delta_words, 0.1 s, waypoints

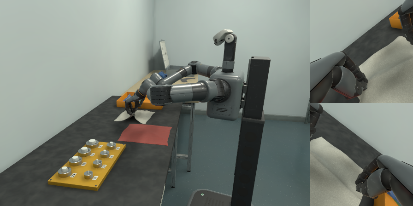R -104 470 1559, -6 100 -6, -99 -5 14, 0, tips 17 42 123, 24 53 125, 6 52 124, -13 52 121. L -136 466 1386, -2 100 9, 96 5 -26, 0, tips 17 -40 122, 24 -48 124, 6 -48 125, -13 -48 121. Base. Camera 523, 0 28 96, 100 -2 0

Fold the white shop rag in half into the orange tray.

R right 0 open 7t500493501i501505500m500505501r500505500 L up 6 near 2t502480491i499514494m500509495r500500500 B499500500
